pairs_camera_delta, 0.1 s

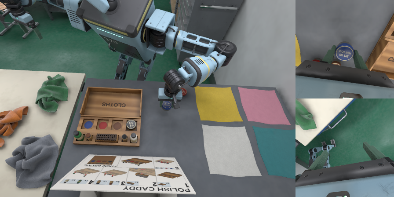R -696 -391 893, -5 54 84, -89 -40 21, 110. L 104 35 800, -4 55 84, -100 -4 -2, 53. Base. Camera 770, 4 -54 -84

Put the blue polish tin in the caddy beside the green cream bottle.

R: position x=+0 y=+0 z=+0 | L: position x=-41 y=+6 z=-6 rotation rx=-0.2 ry=-0.4 rz=+0.3 grip=-8
